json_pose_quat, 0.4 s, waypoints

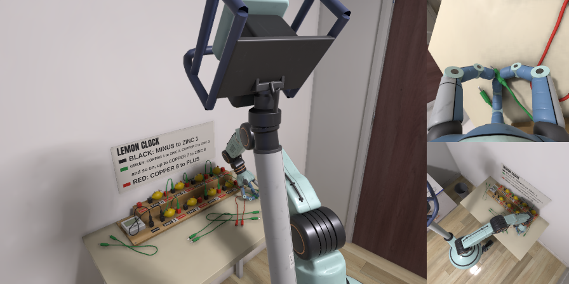R 401 -282 5, -51 -17 -85, 80 27 -53, 10, tips 0 -14 130, 13 5 131, -9 4 131. Base. Camera -300 563 697, 72 -60 -34, -65 -76 -4
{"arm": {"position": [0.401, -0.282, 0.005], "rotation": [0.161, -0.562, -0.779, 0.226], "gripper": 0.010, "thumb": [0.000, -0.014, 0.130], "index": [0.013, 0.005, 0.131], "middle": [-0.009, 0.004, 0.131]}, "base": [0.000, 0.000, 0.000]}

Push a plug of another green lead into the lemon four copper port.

{"arm": {"position": [0.410, -0.283, 0.045], "rotation": [0.138, -0.574, -0.782, 0.201], "gripper": 0.000, "thumb": [0.000, -0.008, 0.129], "index": [0.001, 0.001, 0.124], "middle": [0.003, -0.001, 0.123]}}
